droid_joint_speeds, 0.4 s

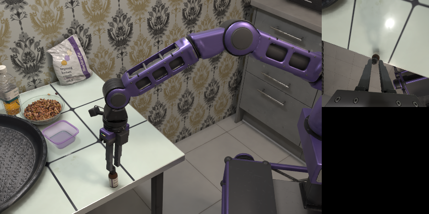R joints -3 62 24 59 -18 57 -123, 667 199 87, 7 13 -99, -54 -83 -14, 19. Torso joints 83. Camera 420 925 870, 12 -79 -60, -99 -15 1

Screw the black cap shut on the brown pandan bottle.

[-0.06, 0.03, -0.04, -0.11, -0.03, 0.13, 0.03, 0.76, 0.000]
